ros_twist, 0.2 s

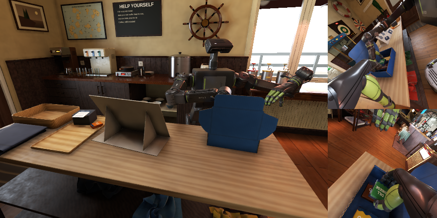R 487 53 86, -8 3 -100, 30 96 0, 52, tips 16 12 125, 22 79 126, 4 78 125, -13 78 121, -28 90 109. L 393 271 189, 5 -20 -98, -24 95 -20, 96, tips 15 12 123, 21 -106 124, 4 -107 125, -13 -107 121, -28 -104 102. Base. Camera 1318 -353 518, -93 -1 -36, -1 100 -1

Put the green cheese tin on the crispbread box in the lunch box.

right_twist: {linear: {x: -0.002, y: 0.000, z: -0.138}, angular: {x: 0.00, y: 0.00, z: 0.00}}
right_gripper: {position: 0.037}
right_thumb: {thumb_x: 0.000, thumb_y: 0.000, thumb_z: 0.000}
right_index: {index_x: 0.000, index_y: 0.000, index_z: 0.000}
right_middle: {middle_x: 0.000, middle_y: 0.000, middle_z: 0.000}
right_ring: {ring_x: 0.000, ring_y: 0.000, ring_z: 0.000}
right_little: {little_x: 0.000, little_y: 0.000, little_z: 0.000}
left_twist: {linear: {x: 0.000, y: 0.000, z: 0.000}, angular: {x: 0.00, y: 0.00, z: 0.00}}
left_gripper: {position: 0.096}
left_thumb: {thumb_x: 0.000, thumb_y: 0.000, thumb_z: 0.000}
left_index: {index_x: 0.000, index_y: 0.000, index_z: 0.000}
left_middle: {middle_x: 0.000, middle_y: 0.000, middle_z: 0.000}
left_ring: {ring_x: 0.000, ring_y: 0.000, ring_z: 0.000}
left_little: {little_x: 0.000, little_y: 0.000, little_z: 0.000}
cmd_vel: {linear: {x: 0.000, y: 0.000}, angular: {z: 0.00}}
